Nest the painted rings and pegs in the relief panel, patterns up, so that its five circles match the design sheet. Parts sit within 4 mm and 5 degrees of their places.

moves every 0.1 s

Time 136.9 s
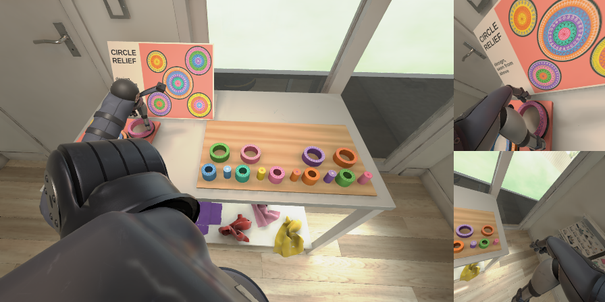C552 R603569286500600500576500565096t515488623i521606624m504606625r487607622l472604602e623551206 L425637393501600500543500410085t515503625i524403626m506403625r490460566l479461559e411611297 E549552

L555500491500513500500
L554500489500513499500
L553500488500514499500
L553500488499514500500e504501508
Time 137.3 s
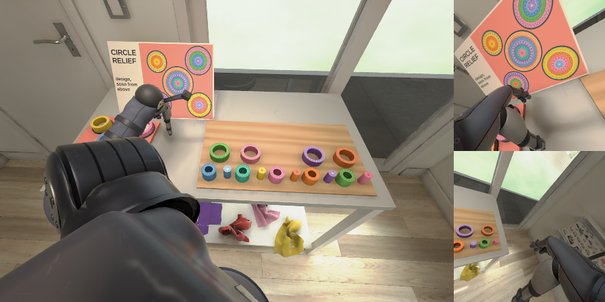C552 R603569286500600500576500565096t515488623i521606624m504606625r487607622l472604602e623552206 L448637389501600501524500403085t515503625i524403626m506403625r490460566l479461559e414613298 E549552

L553501487499515500500e504500511
L553500486500515499500e505501511
L553500485500515499500
L553500484500516500500
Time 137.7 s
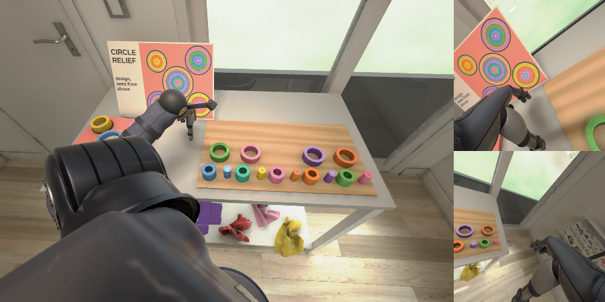C552 R603569286500600500576500565096t515488623i521606624m504606625r487607622l472604602e624551206 L471637382500600500502500400085t515503625i524403626m506403625r490460566l479461559e416613303 E549552

L553500484500516500500
L552500483500516499500
L551500481500517499500
L551500480500517500500
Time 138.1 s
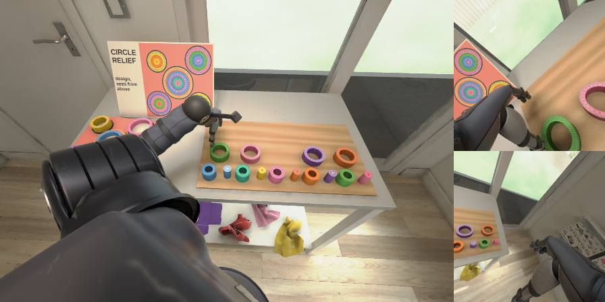C552 R603569286500600500576500565096t515488623i521606624m504606625r487607622l472604602e623551206 L493637375500600500478500403085t515503625i524403626m506403625r490460566l479461559e421614310 E549552

L551500480499517500500
L551500479499517499500
L548500480500516499500
L543500481500515499500
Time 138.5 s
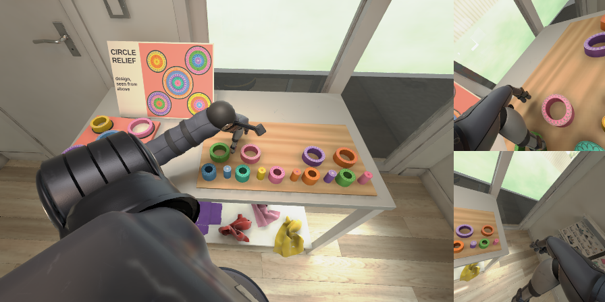C552 R603569286500600500576500565096t515488623i521606624m504606625r487607622l472604602e623551206 L514637366499600500455500411085t515503625i524403626m506403625r490460566l479461559e431616318 E549552

L534501484500512499500e518502511
L525502488500509499500
L513501494
hold
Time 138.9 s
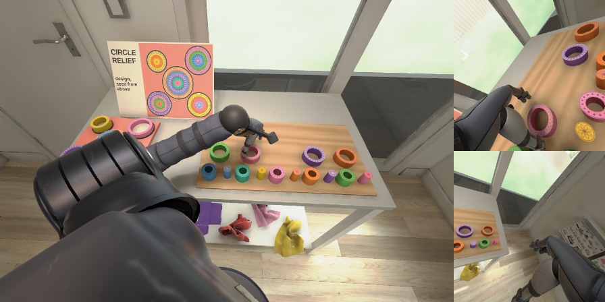C552 R603569286500600500576500565096t515488623i521606624m504606625r487607622l472604602e623551206 L523637362500600500446500416085t515503625i524403626m506403625r490460566l479461559e437617321 E549552

L500500500500500500500
hold
L500501500
L500508500
L500517499
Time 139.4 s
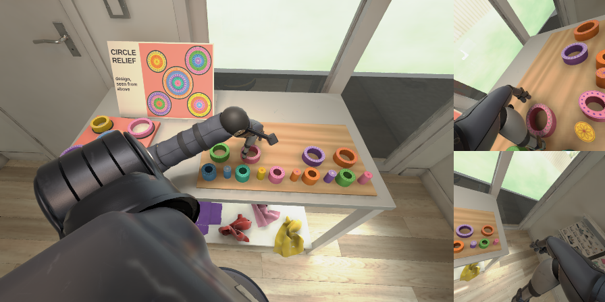C552 R603569286500600500576500565096t515488623i521606624m504606625r487607622l472604602e623551206 L523640362500600500446500416085t515503625i524403626m506403625r490460566l479461559e436617321 E549552

L500520499
L499518499
L499511500
hold
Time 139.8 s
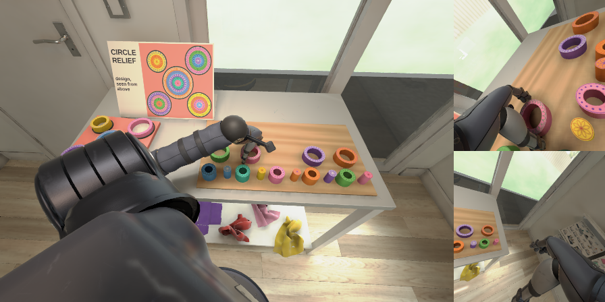C552 R603569286500600500576500565096t515488623i521606624m504606625r487607622l472604602e623551206 L523646362500600500446500416085t515503625i524403626m506403625r490460566l479461559e435619317 E549552

hold
Lt500498500i500503500m500504500
Lt500490500i500511500m500511500
Lm500510500
Li500503500m500505500
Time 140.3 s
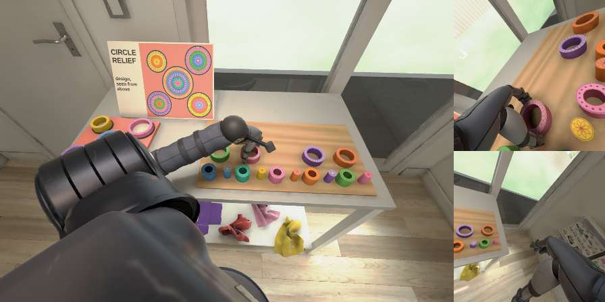C552 R603569286500600500576500565096t515488623i521606624m504606625r487607622l472604602e623551206 L523646362500600500446500416070t515496625i524411626m506411625r490460566l479461559e435619317 E549552

Lt499500500
Lt500492500i499503500m500505499r500500498l500499499
Lt501484500i499508500m500509499r500500497l501500497
Lt501480500i499509500m500510499r500500497l501500497
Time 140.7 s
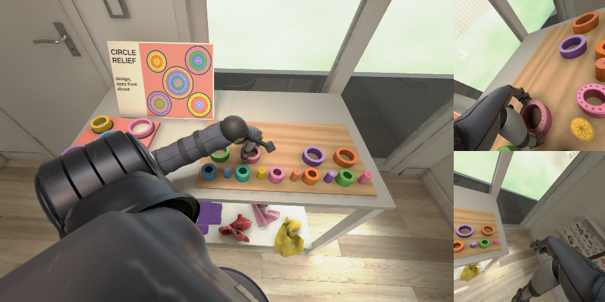C552 R603569286500600500576500565096t515488623i521606624m504606625r487607622l472604602e623551206 L523646362500600500446500416068t515495625i524412626m506412625r490460564l479461558e435619317 E549552

Lt501480499i499510500m500511499r500500497l501499497
L500499500i499510500r500500497l501499498
L500497500r500500497l500500498
L500488500r500500497l500500498
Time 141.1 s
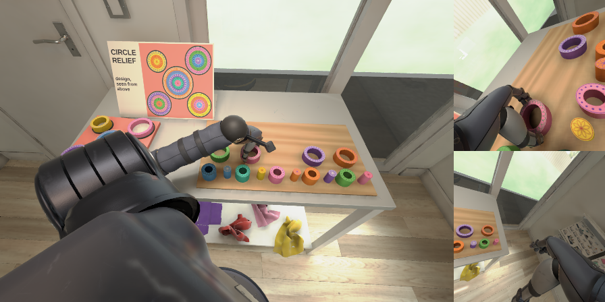C552 R603569286500600500576500565096t515488623i521606624m504606625r487607622l472604602e623551206 L523646362500600500446500416067t515495625i524412626m506413625r490460561l479460555e435619318 E549552

L500478500
L501468500r500499497l500499498
L500465500
L500476500
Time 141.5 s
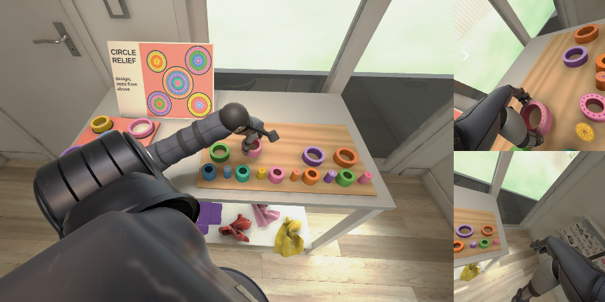C552 R603569286500600500576500565096t515488623i521606624m504606625r487607622l472604602e623551206 L523634362500600501446501416067t515495625i524412626m506413625r490459558l478459552e438617322 E549552

L500491500r500499499l500499499
hold
hold
L487500506500497500500r500499499
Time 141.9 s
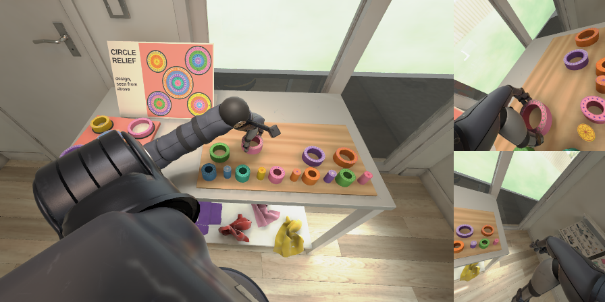C552 R603569286500600500576500565096t515488623i521606624m504606625r487607622l472604602e623551206 L523631362500600500446500416067t515495625i524412626m506413625r490459557l478458551e438616323 E549552

L473500513500493500500
L460501518500490500500
L453501521500488500500
L449501521500487500500
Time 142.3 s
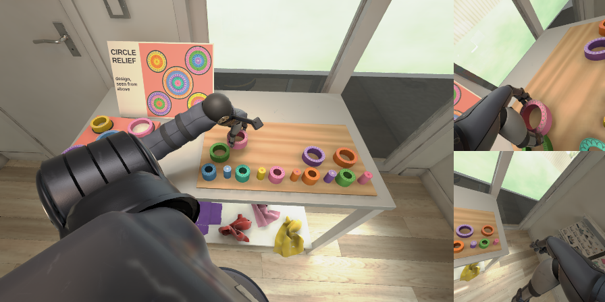C552 R603569286500600500576500565096t515488623i521606624m504606625r487607622l472604602e624551206 L508632369500600500458500409067t515495625i524412626m506413625r490458556l478458551e428613319 E549552

L448500520500487500500
L447501518500487500500
L446501516500487501500
L445501514500487501500
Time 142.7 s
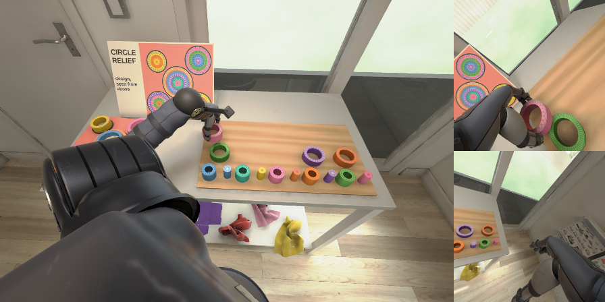C552 R603569286500600500576500565096t515488623i521606624m504606625r487607622l472604602e623551206 L485632377501600500476500403067t515495625i524412626m506413625r490458556l478458551e417611309 E549552

L446501512500487501500
L445501509500487501500
L445501507500488501500
L445501505500488500500
